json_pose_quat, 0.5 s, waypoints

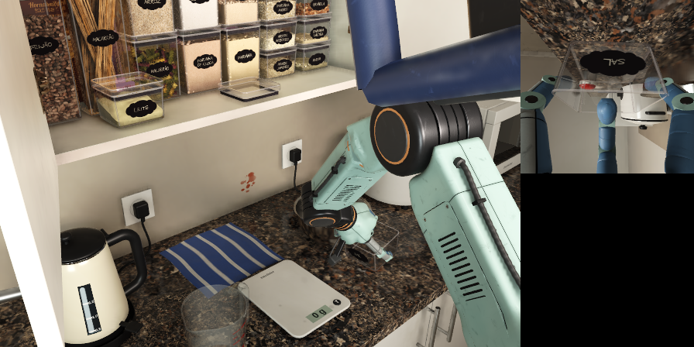R 507 -346 127, 5 -78 -63, 89 -24 38, 77, tips 0 -57 146, 51 33 147, 19 -11 106. Camera -46 415 719, 71 -56 -43, -62 -78 -2
{"arm": {"position": [0.507, -0.346, 0.127], "rotation": [0.380, 0.761, 0.484, -0.206], "gripper": 0.077, "thumb": [0.000, -0.057, 0.146], "index": [0.051, 0.033, 0.147], "middle": [0.019, -0.011, 0.106]}}

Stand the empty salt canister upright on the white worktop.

{"arm": {"position": [0.497, -0.345, 0.063], "rotation": [0.328, 0.790, 0.482, -0.192], "gripper": 0.063, "thumb": [0.000, -0.043, 0.145], "index": [0.036, 0.014, 0.146]}}
